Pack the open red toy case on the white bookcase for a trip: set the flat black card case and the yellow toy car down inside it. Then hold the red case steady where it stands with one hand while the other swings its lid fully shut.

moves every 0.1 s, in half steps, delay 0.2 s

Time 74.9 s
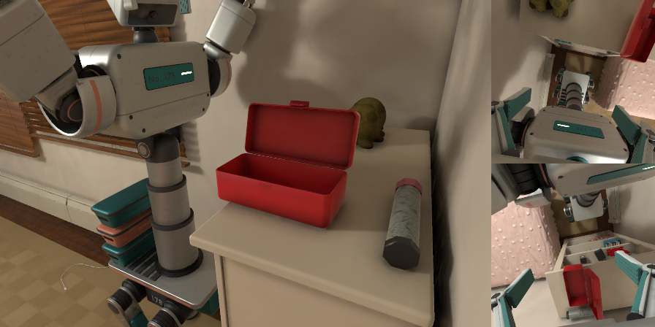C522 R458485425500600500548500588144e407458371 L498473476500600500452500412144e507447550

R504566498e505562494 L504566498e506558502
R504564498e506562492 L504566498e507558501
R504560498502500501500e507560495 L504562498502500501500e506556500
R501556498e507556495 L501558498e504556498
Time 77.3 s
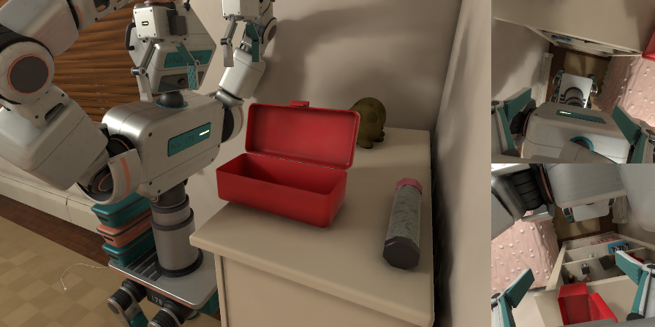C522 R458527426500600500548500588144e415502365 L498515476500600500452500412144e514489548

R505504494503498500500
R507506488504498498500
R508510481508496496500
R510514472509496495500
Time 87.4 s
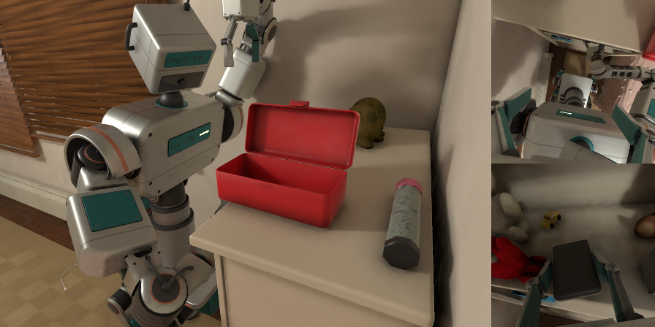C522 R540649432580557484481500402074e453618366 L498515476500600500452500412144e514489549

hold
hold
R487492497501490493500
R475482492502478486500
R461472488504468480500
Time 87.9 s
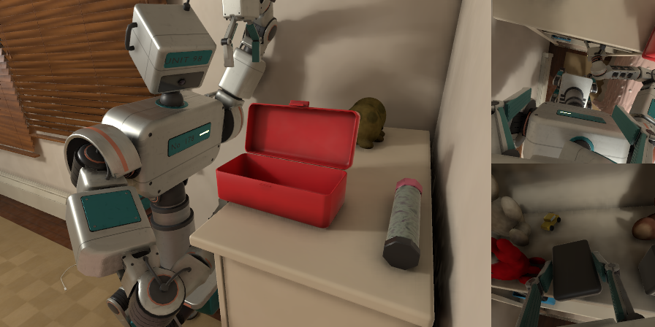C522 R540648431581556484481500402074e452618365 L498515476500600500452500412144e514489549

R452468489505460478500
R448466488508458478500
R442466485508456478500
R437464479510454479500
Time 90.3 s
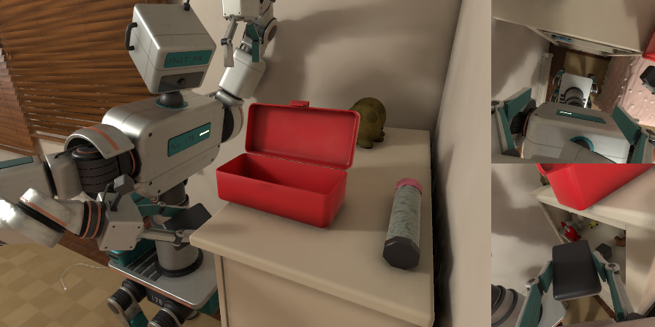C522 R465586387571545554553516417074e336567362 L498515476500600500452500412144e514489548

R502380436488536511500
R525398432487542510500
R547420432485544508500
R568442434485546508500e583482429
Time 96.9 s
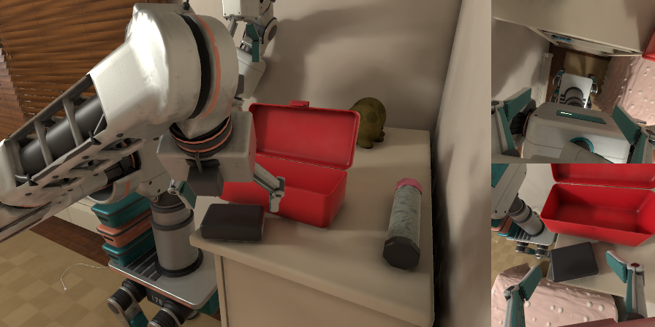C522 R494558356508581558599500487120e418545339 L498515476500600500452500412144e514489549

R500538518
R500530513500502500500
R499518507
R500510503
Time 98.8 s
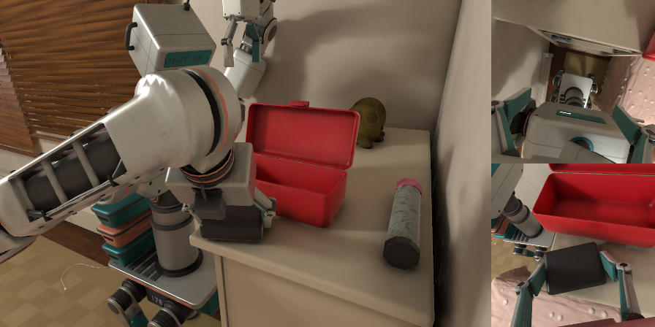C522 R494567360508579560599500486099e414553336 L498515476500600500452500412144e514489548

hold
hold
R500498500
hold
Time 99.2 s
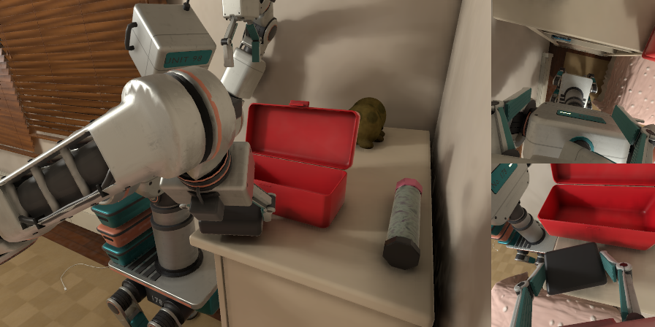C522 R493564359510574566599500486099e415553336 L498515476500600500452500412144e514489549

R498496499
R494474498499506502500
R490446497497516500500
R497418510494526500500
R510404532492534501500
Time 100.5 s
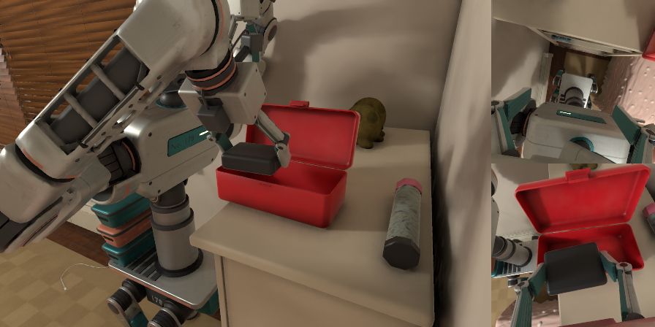C522 R505546379528581552588499453099e422548339 L498515476500600500452500412144e514489548

hold
R502500501500502500500
R500500500
hold
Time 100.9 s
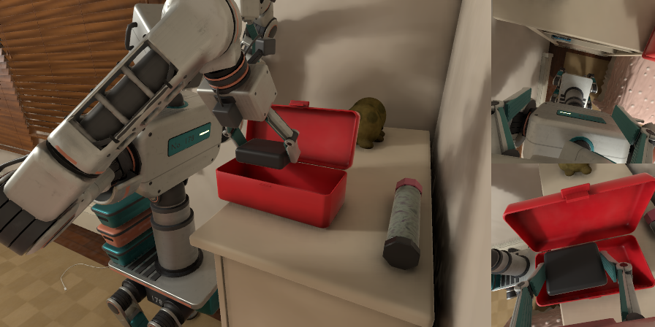C522 R509548387531581550585500447099e426549340 L498515476500600500452500412144e514489549

hold
R500526497
R501554496
R501576496
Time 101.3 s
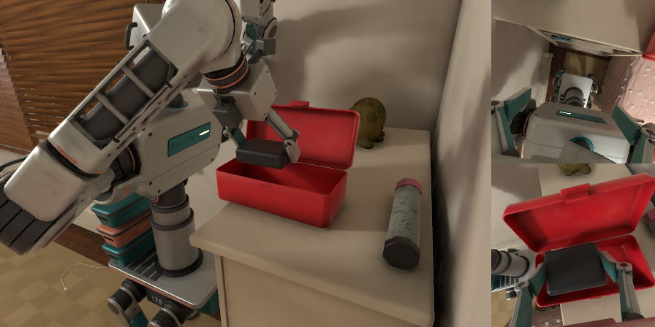C522 R509548387531581550585500447099e426549340 L498515476500600500452500412144e514489549

R501580496
R501570498
R500556500
R500540500
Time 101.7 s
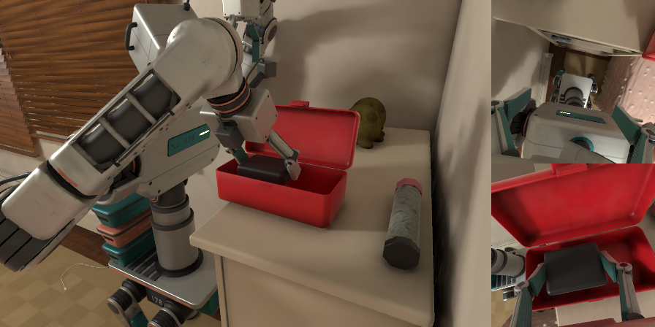C522 R510558386531581550585500447099e424555338 L498516476500600500452500412144e514489549

R500530500
R500518500
hold
hold
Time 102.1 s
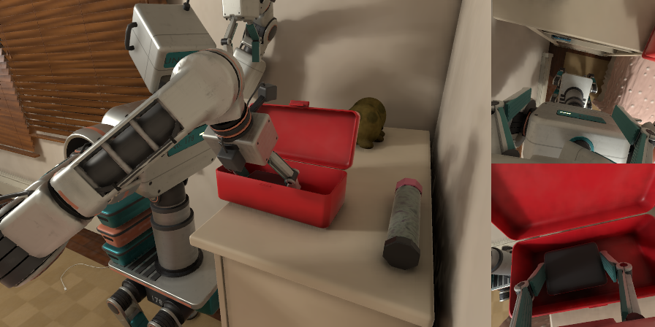C522 R510566386531581550585500447099e422560337 L498515476500600500452500412144e514489549

hold
R500500500500500500510
R500500500500500500507
hold
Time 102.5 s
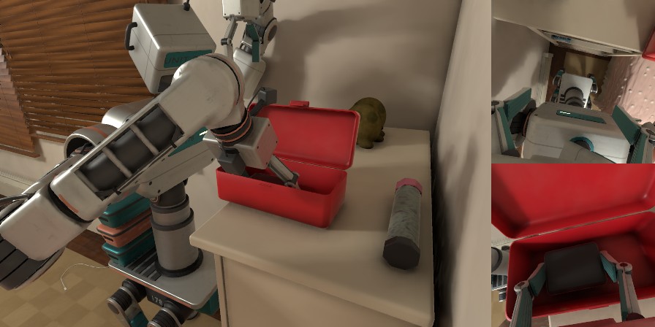C522 R510567386531581550585500447099e421561336 L498515476500600500452500412144e514489549

hold
R500488500
R500464500
R500434500
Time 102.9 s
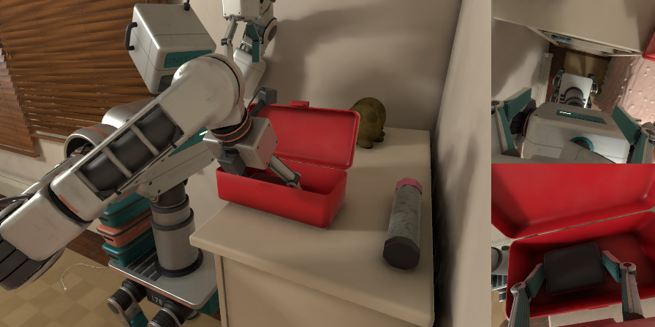C522 R510567386531581550585500447106e421561336 L498515476500600500452500412144e514489548

R500402500
R492392519503502497500
R478400554509504489500
R459418586517506483500
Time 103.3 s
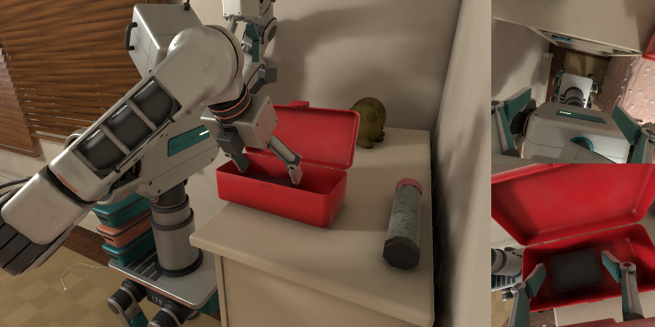C522 R510556386531581550585500447106e424556338 L498515476500600500452500412144e514489548

R441432602522506477500
R425442604526504472500
R412450601527502468500
R403462591528498463500
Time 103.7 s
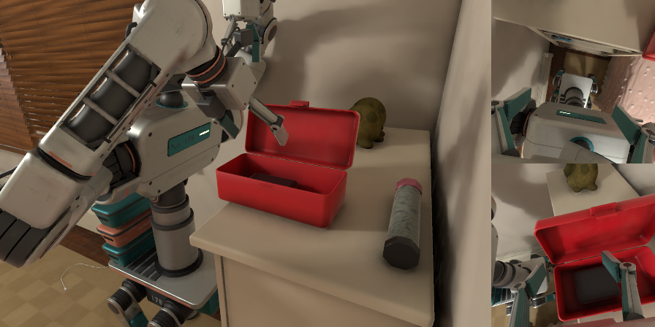C522 R503542399540573555583496444106e424553338 L498516476500600500452500412144e514489548

R396476580529494462500
R397498560528490461500e371576486
R403522544525486461500e325568497
R416540529521486463500e293544517
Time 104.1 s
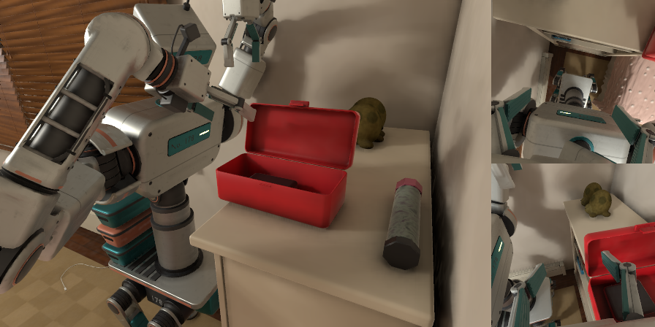C522 R490536412552557563581489443106e413562335 L498515476500600500452500412144e514489549

R439552514516488469500e296516535
R458556504509490476500
R470562498505490481500
R477568494504490483500
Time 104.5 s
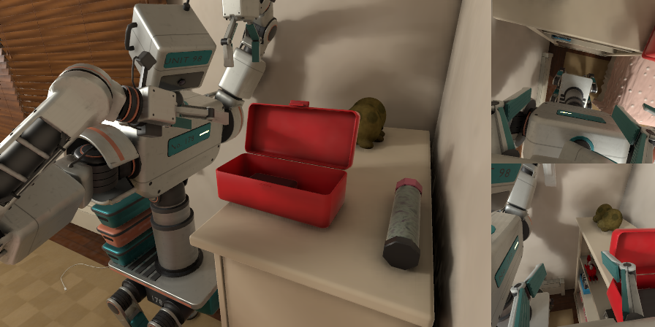C522 R475542418558536573582477447106e383571336 L498515476500600500452500412144e514489549

R483586486504492480500
R490604478504492477500
R499624470501494474500
R507632470497496476500
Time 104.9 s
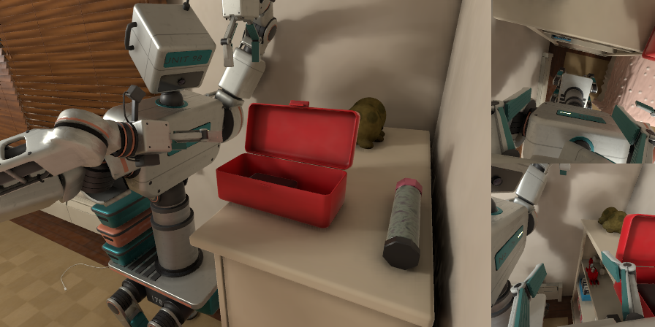C522 R471554417557528577582469451106e355558348 L498515476500600500452500412144e514489549

R516638474494498479500
R524640481493502481500
R534640487491506482500
R542638493490510484500
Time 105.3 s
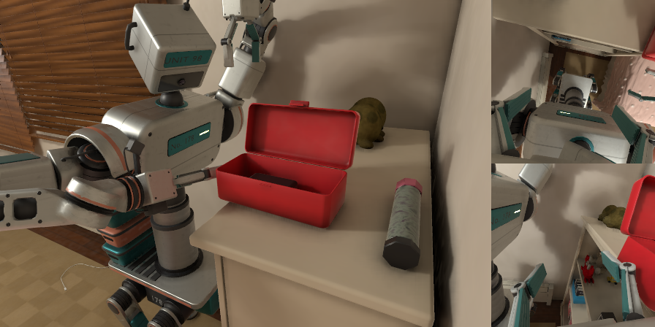C522 R472576413558520579578458453106e350557352 L498515476500600500452500412144e514489549

R553634502490514487500
R559630510489518488500
R570624517489524491500
R577618523488526493500
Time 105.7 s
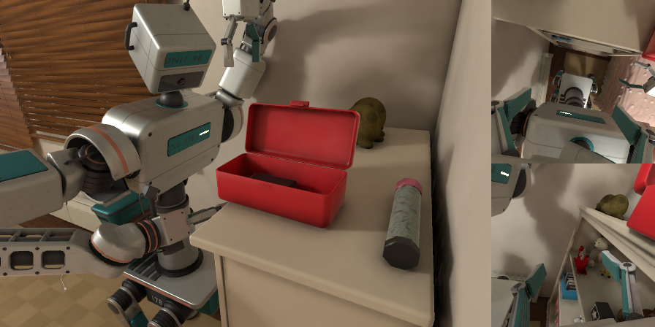C522 R480598412564516575570449450106e357564347 L498515476500600500452500412144e514489549

R583610528488528495500
R582600530488526498500
R562574523492522501500
R535542514
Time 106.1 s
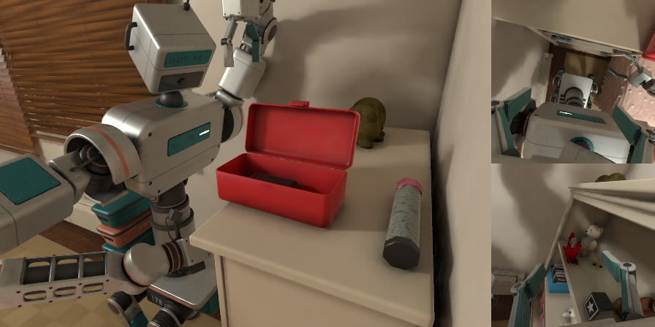C522 R493617415575517564560443444106e369577341 L498515476500600500452500412144e514489549

hold
R504502501
hold
hold
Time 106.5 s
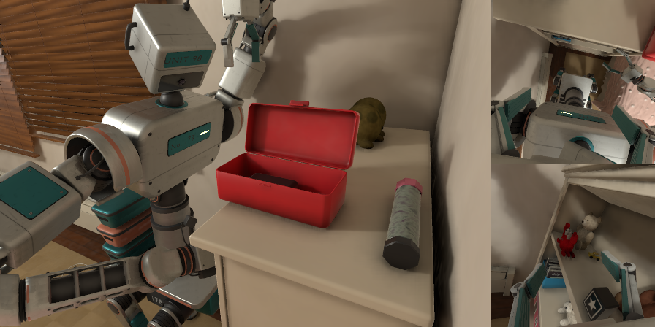C522 R499624418579519558556441442106e376589340 L498515476500600500452500412144e514489549

hold
R500498500
R502498504501498498500
R504496508
R505494512504496498500
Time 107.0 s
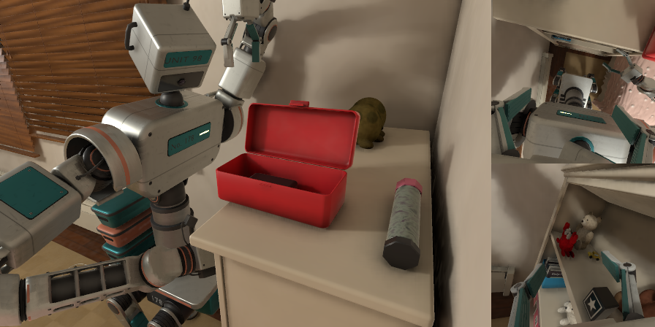C522 R499624418580519558556441442106e376590340 L498515476500600500452500412144e514489549

R507490516505494497500
R506490521505492494500
R508490525505492494500e513528503
R508490528505492494500e515534504
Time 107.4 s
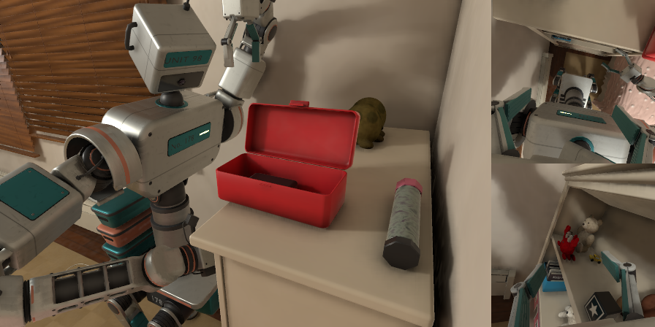C522 R500623420578516560557442442106e377591340 L498515476500600500452500412144e514489549

R508490531507490495500e518538507
R509492533507488495500e520540507
R509494536507488495500e522542508
R508498538505488497500e522544511
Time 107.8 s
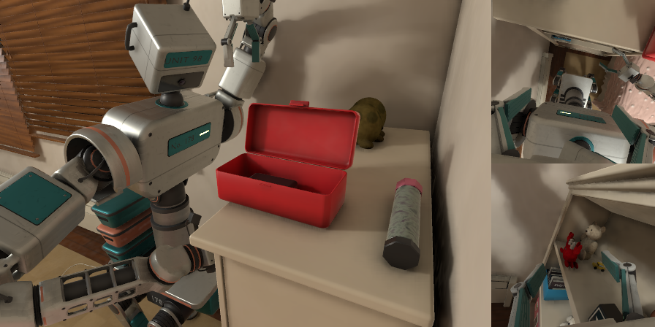C522 R501621424576512564558442443106e380595341 L498515476500600500452500412144e514489548

R508502538505488497500e524546512
R510506535503488497500e522548514
R511510533503488500500e523550516
R513514532500490503500e523550519
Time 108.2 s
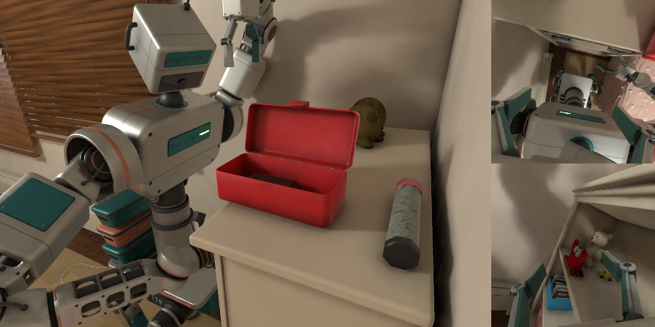C522 R502621431571508570560442445106e384602342 L498515476500600500452500412144e514489548

R515518528499494504500e522550521
R518524525498496506500e520550522
R523526519498500506500e520548522
R525530513496502507500e519546524
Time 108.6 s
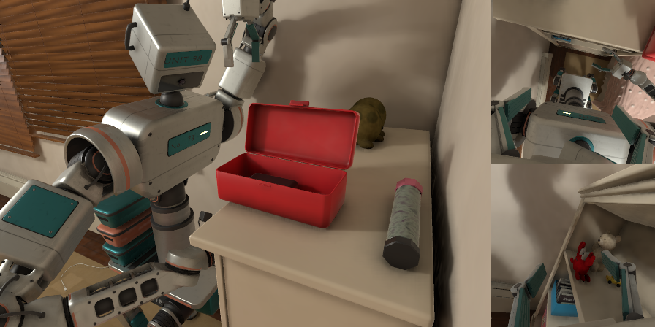C522 R505623436567508574564443448106e387611345 L498515476500600500452500412144e514489549

R528530508496504507500e518544525
R530530502495506509500e515542526
R533530499495508509500e515540526
R534528494497512510500e513538524
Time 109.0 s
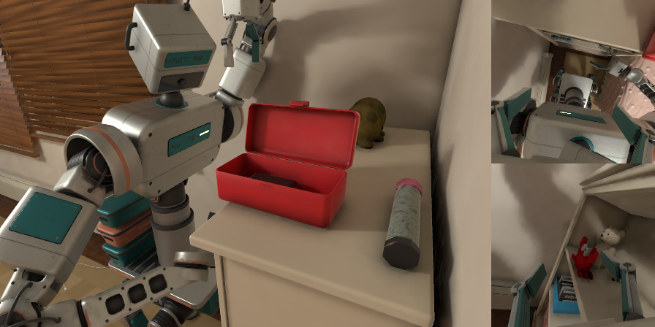C522 R509628438567512573566445449106e391619349 L498515476500600500452500412144e514489549

R533528491498512509500e512534523
R532524487498514509500e509530523
R530522486498512506500e508528522
R524520487498512506500
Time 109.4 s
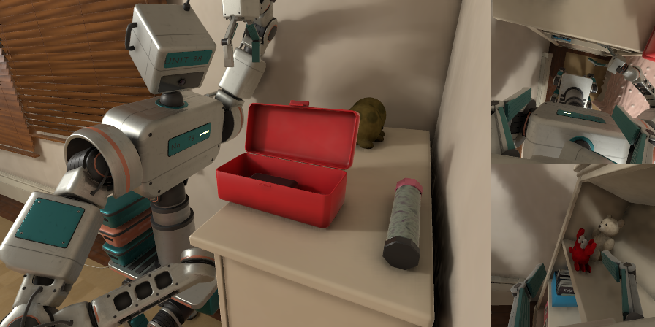C522 R513632438570517570566447446106e393625353 L498516476500600500452500412144e514489548

R523516488498512506500
R517512489499510504500
R512508492500508503500
R508506494
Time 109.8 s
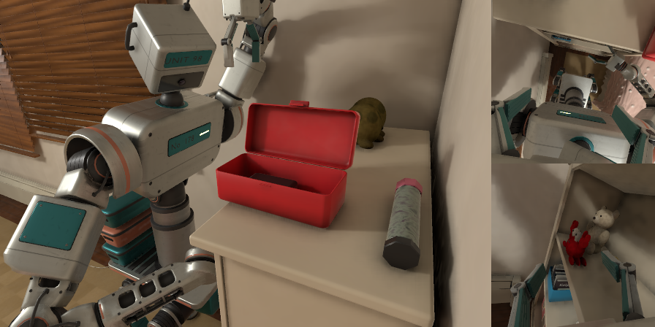C522 R518635435574520565564449443106e394629356 L498515476500600500452500412144e514489548

hold
hold
hold
hold
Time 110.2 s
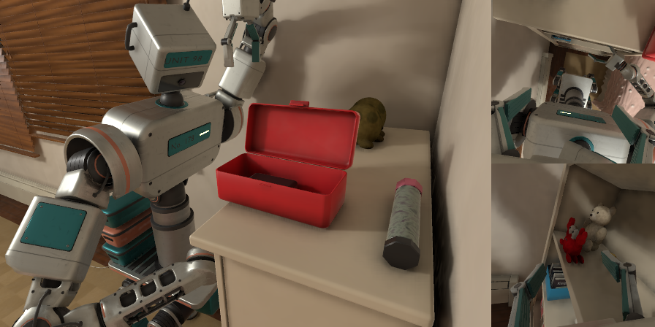C522 R520637434576521562563450440106e394631358 L498515476500600500452500412144e514489549

Re498512512
Re491532532
Re488552555
Re485564571
R500500500e486568582
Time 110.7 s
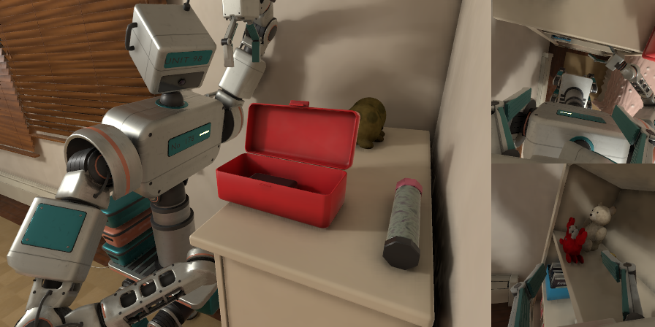C522 R520637434576521562563450440106e394633359 L498515476500600500452500412144e514489548

Re489566590
Re494564597
R500500500e499560601
Re505558603
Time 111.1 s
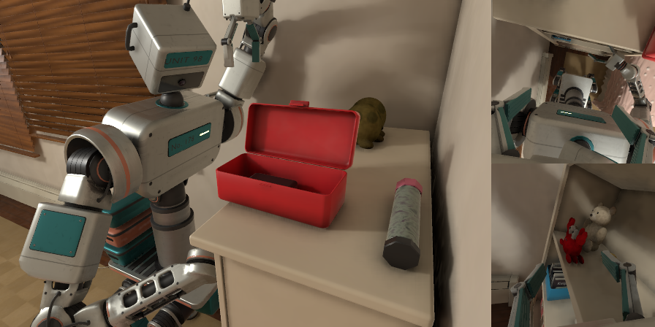C522 R520636434575521562563450441106e392643372 L498515476500600500452500412144e514489548

Re509550601
Re508536577
hold
hold
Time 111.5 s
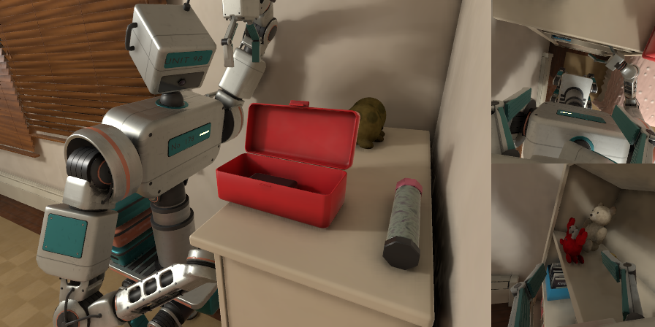C522 R520637434576521562563450440106e392653388 L498516476500600500452500412144e514489548

hold
hold
hold
R546506486497508513485
R590512474495514525500e602498484
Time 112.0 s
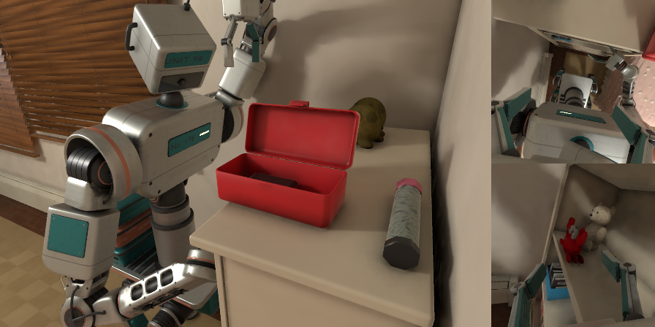C522 R520637434576521562563450440106e392655393 L498515476500600500452500412144e514489548

R628516469496520536500e645492483
R640520474498522540500e659482488
R642518483501520543500e667470491
R644518490502518544500e670458497
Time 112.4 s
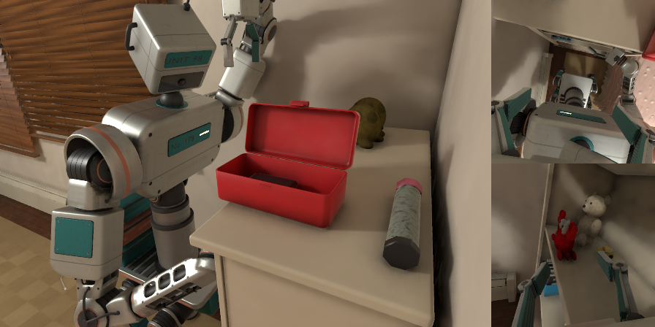C522 R531638431576530557564455438091e405655392 L498515476500600500452500412144e514489548

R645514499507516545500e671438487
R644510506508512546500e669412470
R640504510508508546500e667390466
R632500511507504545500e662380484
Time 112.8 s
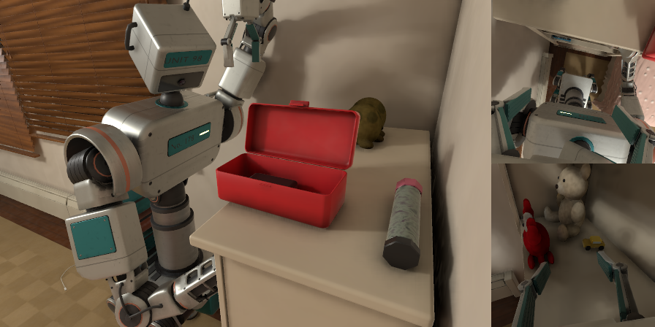C522 R554641429572547551566473430091e432649390 L498515476500600500452500412144e514489548

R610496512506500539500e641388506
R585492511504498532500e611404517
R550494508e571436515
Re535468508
